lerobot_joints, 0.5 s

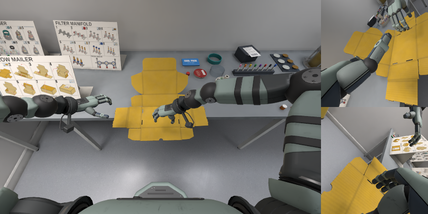R joints 108 29 52 108 18 -8 -91, 441 -16 899, 1 5 -100, 15 99 5, 65, tips 12 0 104, 18 78 106, 3 78 105, -11 79 102. L joints 155 43 -13 124 -14 -7 -78, 443 265 968, 10 -9 -99, -72 68 -14, 37, tips 89 -52 51, 20 -98 91, 4 -105 96, -13 -99 92. Torso joints 744. Base. Head 0 55. Camera 127 1 1466, 57 0 -82, 0 -100 0
{"right_j1.pos": 107.8, "right_j2.pos": 29.3, "right_j3.pos": 51.8, "right_j4.pos": 108.4, "right_j5.pos": 17.6, "right_j6.pos": -8.5, "right_j7.pos": -90.9, "right_grip.pos": 81, "right_thumb_x.pos": 12.4, "right_thumb_y.pos": 0.3, "right_thumb_z.pos": 104.1, "right_index_x.pos": 17.7, "right_index_y.pos": 78.2, "right_index_z.pos": 105.6, "right_middle_x.pos": 3.4, "right_middle_y.pos": 78.3, "right_middle_z.pos": 105.2, "right_ring_x.pos": -10.5, "right_ring_y.pos": 79.5, "right_ring_z.pos": 101.9, "left_j1.pos": 155.2, "left_j2.pos": 43.2, "left_j3.pos": -13.1, "left_j4.pos": 123.9, "left_j5.pos": -13.7, "left_j6.pos": -7.2, "left_j7.pos": -77.6, "left_grip.pos": 46, "left_thumb_x.pos": 89.5, "left_thumb_y.pos": -51.9, "left_thumb_z.pos": 51.4, "left_index_x.pos": 20.5, "left_index_y.pos": -97.8, "left_index_z.pos": 91.3, "left_middle_x.pos": 3.6, "left_middle_y.pos": -105.0, "left_middle_z.pos": 96.4, "left_ring_x.pos": -13.0, "left_ring_y.pos": -99.1, "left_ring_z.pos": 92.2, "t1.pos": 744.1, "forward.pos": 0.0, "left.pos": 0.0, "turn_left.pos": 0.0, "pan.pos": 0.0, "tilt.pos": 55.0}

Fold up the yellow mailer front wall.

{"right_j1.pos": 102.7, "right_j2.pos": 20.4, "right_j3.pos": 49.4, "right_j4.pos": 83.6, "right_j5.pos": 15.1, "right_j6.pos": -26.5, "right_j7.pos": -98.1, "right_grip.pos": 81, "right_thumb_x.pos": 12.6, "right_thumb_y.pos": 0.1, "right_thumb_z.pos": 104.1, "right_index_x.pos": 17.6, "right_index_y.pos": 78.4, "right_index_z.pos": 105.5, "right_middle_x.pos": 3.4, "right_middle_y.pos": 78.3, "right_middle_z.pos": 105.2, "right_ring_x.pos": -10.5, "right_ring_y.pos": 79.2, "right_ring_z.pos": 101.7, "left_j1.pos": 145.0, "left_j2.pos": 48.8, "left_j3.pos": -12.8, "left_j4.pos": 130.4, "left_j5.pos": -19.0, "left_j6.pos": 1.7, "left_j7.pos": -91.6, "left_grip.pos": 58, "left_thumb_x.pos": 89.4, "left_thumb_y.pos": -52.5, "left_thumb_z.pos": 51.3, "left_index_x.pos": 21.2, "left_index_y.pos": -108.2, "left_index_z.pos": 89.4, "left_middle_x.pos": 3.6, "left_middle_y.pos": -116.9, "left_middle_z.pos": 93.6, "left_ring_x.pos": -14.3, "left_ring_y.pos": -110.1, "left_ring_z.pos": 89.2, "t1.pos": 744.0, "forward.pos": 0.2, "left.pos": 0.0, "turn_left.pos": 0.0, "pan.pos": 0.0, "tilt.pos": 54.9}
